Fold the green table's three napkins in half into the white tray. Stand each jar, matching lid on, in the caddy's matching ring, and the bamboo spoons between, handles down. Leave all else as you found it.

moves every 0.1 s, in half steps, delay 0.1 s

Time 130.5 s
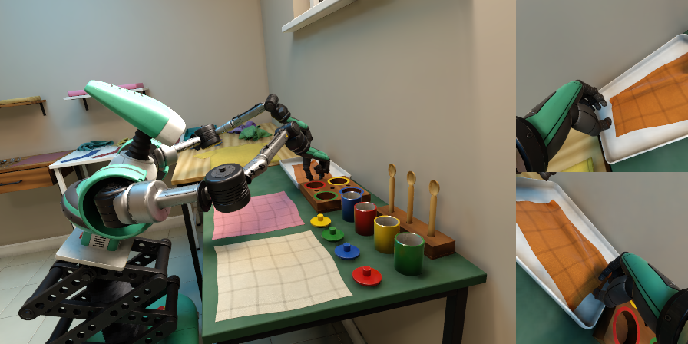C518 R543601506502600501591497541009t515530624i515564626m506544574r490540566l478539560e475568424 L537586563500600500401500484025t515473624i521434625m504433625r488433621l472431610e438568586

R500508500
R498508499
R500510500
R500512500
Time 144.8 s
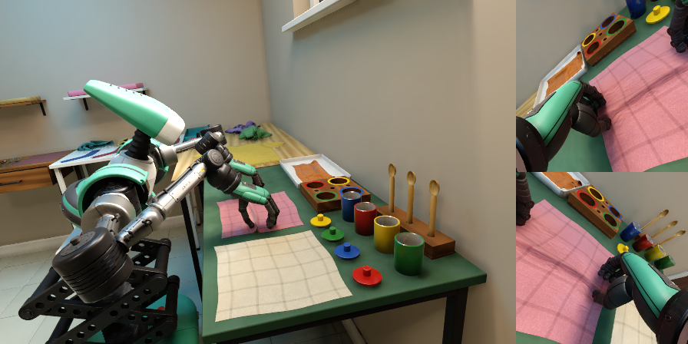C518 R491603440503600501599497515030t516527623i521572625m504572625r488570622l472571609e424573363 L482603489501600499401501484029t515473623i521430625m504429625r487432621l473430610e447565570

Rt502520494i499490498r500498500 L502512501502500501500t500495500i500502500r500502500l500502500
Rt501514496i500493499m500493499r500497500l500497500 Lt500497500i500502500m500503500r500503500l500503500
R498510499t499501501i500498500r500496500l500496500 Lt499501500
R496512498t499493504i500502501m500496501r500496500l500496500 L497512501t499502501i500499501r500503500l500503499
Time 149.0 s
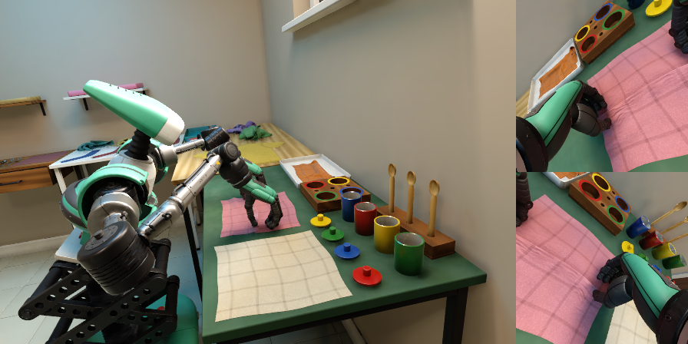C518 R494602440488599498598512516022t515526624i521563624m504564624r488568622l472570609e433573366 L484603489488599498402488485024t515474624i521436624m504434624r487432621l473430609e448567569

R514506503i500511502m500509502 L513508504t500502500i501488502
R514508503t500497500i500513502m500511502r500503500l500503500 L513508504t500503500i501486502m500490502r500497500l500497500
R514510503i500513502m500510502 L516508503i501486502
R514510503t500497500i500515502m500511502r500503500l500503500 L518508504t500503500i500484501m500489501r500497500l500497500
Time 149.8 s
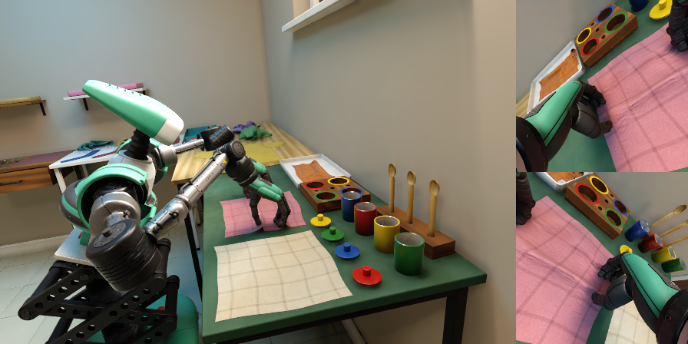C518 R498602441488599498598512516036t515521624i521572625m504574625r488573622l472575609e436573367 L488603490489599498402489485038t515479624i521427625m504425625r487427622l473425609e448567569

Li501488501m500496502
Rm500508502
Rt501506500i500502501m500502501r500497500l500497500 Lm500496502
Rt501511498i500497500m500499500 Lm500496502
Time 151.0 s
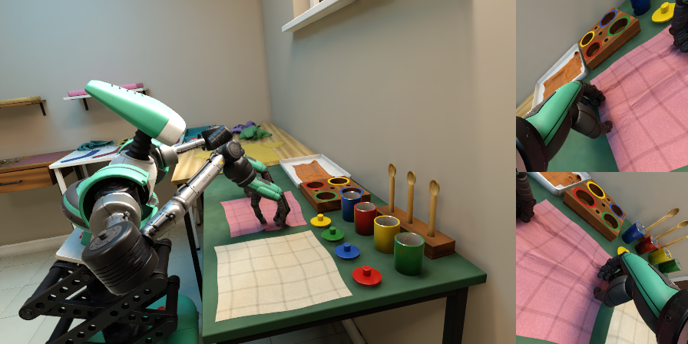C518 R498601440495600499599505516023t515531623i521568625m504570625r488567622l472568609e434573366 L488601490494600499401494485044t515479624i522418627m504423627r487427622l473425609e447566569

R487506498503500490500t500490501i500504500m500503500r500507500 L492506498503500490500i499509499m500504498
R494508499
L500506500i500504499
hold
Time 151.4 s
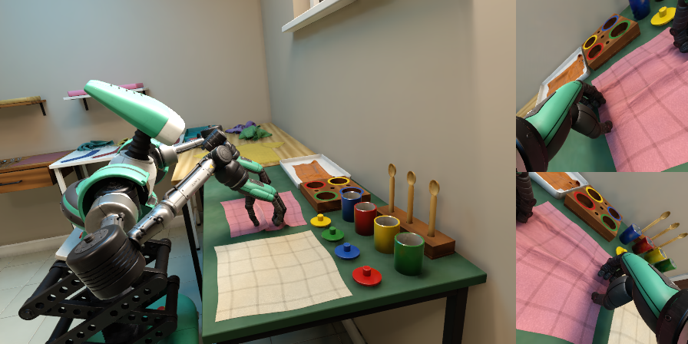C518 R496602440501600500599499516036t515521624i521572625m504573625r488573622l472575609e429573364 L487602490500600500401500485038t515479624i521426626m504427625r487427622l473425609e447566570

hold
hold
R500502500 L500502500
R500508500 L500508500
R500510500 L500512500
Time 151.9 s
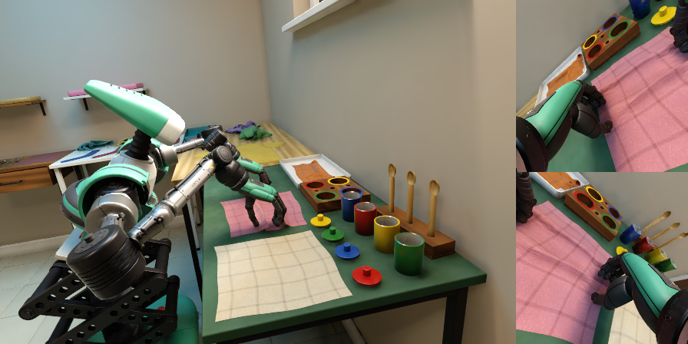C518 R496602440501600500599499516037t515521625i521572625m504573625r488573622l472575609e429573364 L487603490500600500401500484037t515479624i521427625m504427625r487427622l473425609e447566570

R500512500 L500512500
R500514500 L500514500
L500514500
Lm500501500
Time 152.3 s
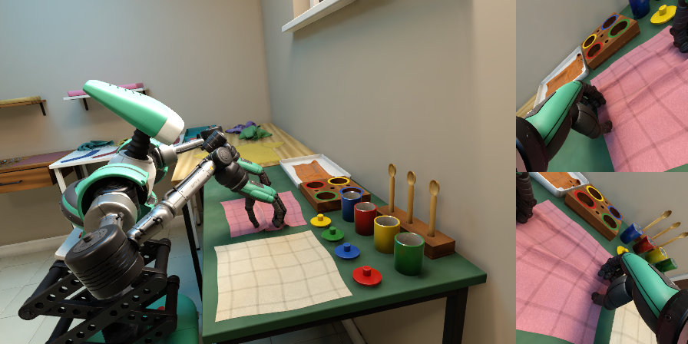C518 R496603440501600500599499516036t515522624i521572625m504573625r488573622l472575609e429573364 L487603490501600500401501484037t515479624i521427625m504426625r487427622l473425609e447567570

hold
R500512500 Lt501500500m500501500r500503500l500503500
Rt500499500 Lt501495500i500503500m500502500r500505500l500505500
Rt500501500i500499500r500498500l500499500 Lt501490498i500505499m500503499
Rt500502500r500495500l500495500 Lt502482496i500509498m500505499
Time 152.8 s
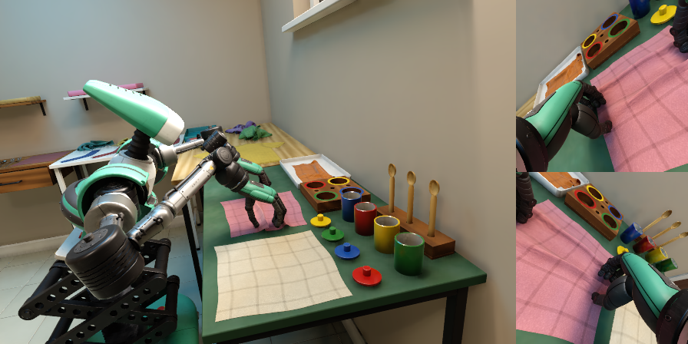C518 R496603440501600500599499516036t515521624i521572625m504573625r488573622l472575609e429573364 L487603490500600500401500484036t515479624i521429625m504426625r487430622l473428609e447567570

R502512501t501512498i500494499m500497500 L504512502t503475493i500511497m500508498r500502500
Rt502522495i500489498m500494499 Li500509498l500501500
Rt502526493i500488497m500493498 Li500506499m500506499r500503500l500503500
R502510501t502524493i500491498m501492499r500498500l500498500 L500508500t500496500i500504500m500505500r500504500l500504500
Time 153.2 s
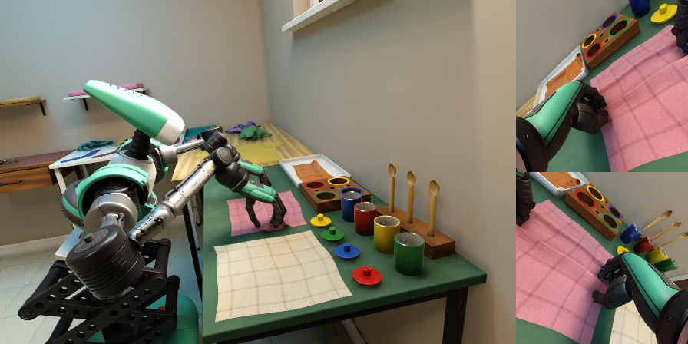C518 R496603440501600500599499516021t516532622i521565624m504572624r488568622l472571609e429573364 L488604490501600500401501485005t517456618i521440622m504432623r487433622l473430609e447567570

R500508500i500494499m501492500r500496500l500496500 L498510499t499502502i500502501m500504501r500505500l500505500
Rt500500501i500498500m500494500r500496500l500496500 Lt499506503i500499501m500503501l500504500
R497510501t499495503i500500501m500495500r500496500l500496500 L497512501t498508503i500498501m500503501r500504500l500504500
R497512501t499492504i500502501r500496500l500496500 Lt499508503i500497501
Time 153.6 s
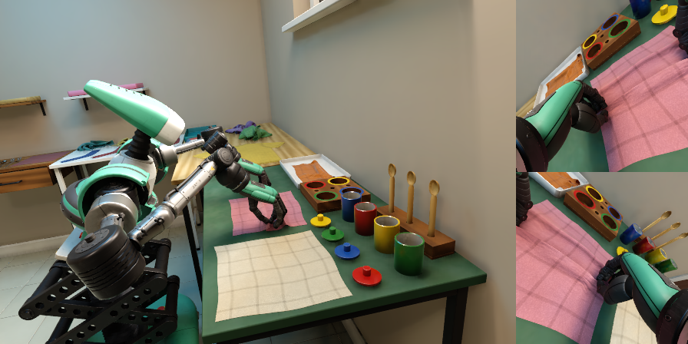C518 R497603440502600500599498516002t517546618i521559623m504569624r488565622l472567609e429573364 L488604490501600500401501484006t517458620i521441623m504434624r487438622l473436609e447567570

Rt499491504 L497514501t499515504i500489503m500498502r500493500l500493500
R496512500t499492503i500503501m500496501 Lt499512503i500488503m500497502
R502500501500500500500r500499500l501499500 L500500500500500500500t499513503i500486503
Rt500496501r500499500 Lt499513503i500487502m499497502
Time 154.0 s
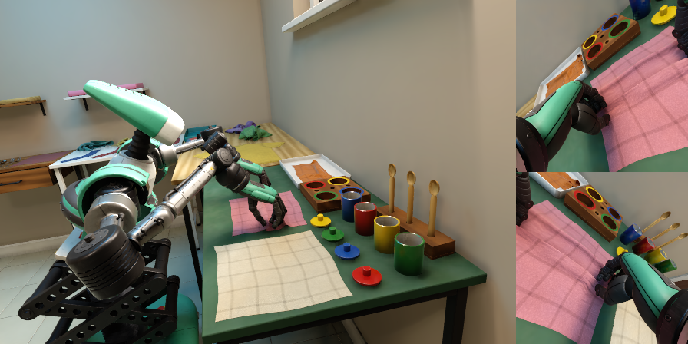C518 R497603440503600500599497516012t515538622i521561624m504569625r488561622l472563609e429573364 L488604490502600500401502485016t516467623i521437624m504433625r487432622l473430609e447567570

Rt500499500l500498500 Lt499512502i500490501
Ri500499500m500497500r500498500 L500504500m500499500
Lt500510501i500503500
R498504499t500499500 Li500506500
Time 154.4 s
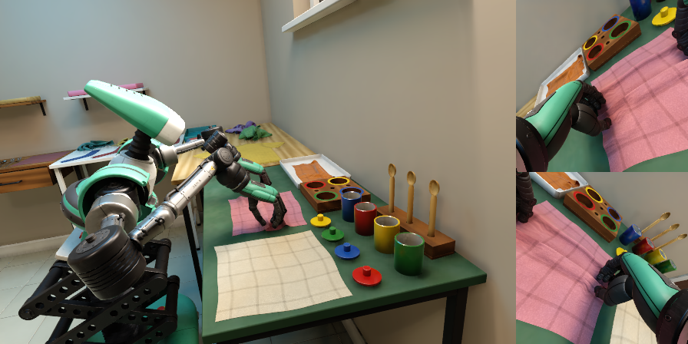C518 R497603440503600500599497516013t515535623i521562625m504566625r488560622l472561609e429573364 L489603490502600500401502484031t515474624i521425626m504431626r487431622l473429609e447567570

Rt500498501i500501501m500499500 Li500506500m500501500
R498504499501500498500r500501500l500501500 L496506498501500498500i500503499
R496504498503500495500t500496501i500503500r500504500l500504500 L496506498504500493500
R496506498503500495500t500491501i500506500m500503500r500509500l500509500 L496506500504500491500t500511500i500497499m500496499r500496500l500496500
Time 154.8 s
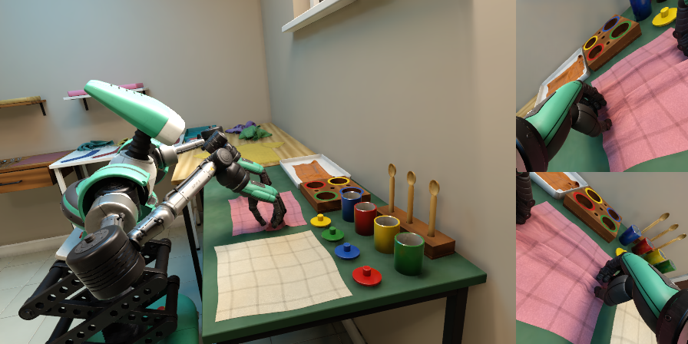C518 R497603440504600500599496516014t515535623i521563625m504565625r488559622l472562609e429573364 L489603490503600500401503484029t515475624i521432626m504432626r487431622l473429609e447567570

Rt500488501i500508500m500505500r500510500l500509500 Lt500512500
Rt499486502m500505500r500508500l501508500 L498508499r500497500
Rt499485502i500503500 Lt500512501m500499500
R497508501t499484502 L496508498
